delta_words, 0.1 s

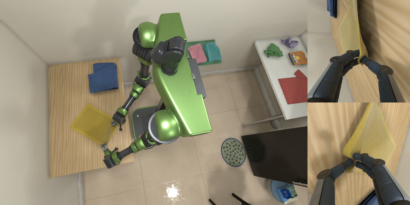R -224 1447 226, -56 82 -12, -80 -57 -18, 0, tips 0 -19 143, 12 -5 143, -12 -3 144. L -291 1448 47, -48 55 68, 33 83 -45, 0, tips 0 9 144, 12 -2 146, -12 -3 146. Base. Camera 1524, 8 95 29, 100 -9 0

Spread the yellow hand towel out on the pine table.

R right 27 down 24 near 15 tipaway 1 tipright 4t500525488i500482488m500481488 L right 27 down 24 near 16 tipnear 1t500470481i500524485m500524486 B500500500
